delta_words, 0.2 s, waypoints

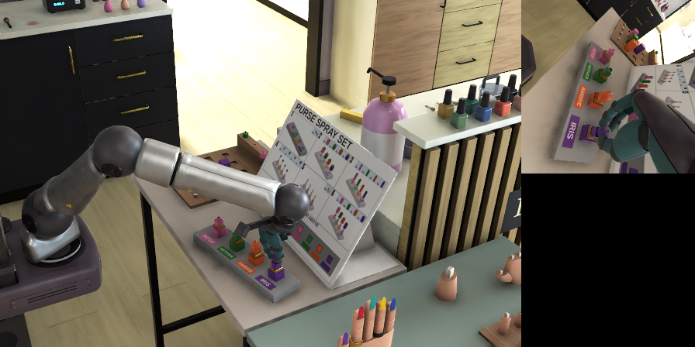R 40 944 1214, 17 98 3, -39 4 92, 10, tips 14 34 124, 24 59 125, 5 60 124, -10 43 55, -22 42 51. Base. Camera 1033, 0 51 86, 100 -1 0

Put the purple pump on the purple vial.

R down 1 cw 14 close 10t502516494i498491497m500493497r500499500l500500500 B500500500
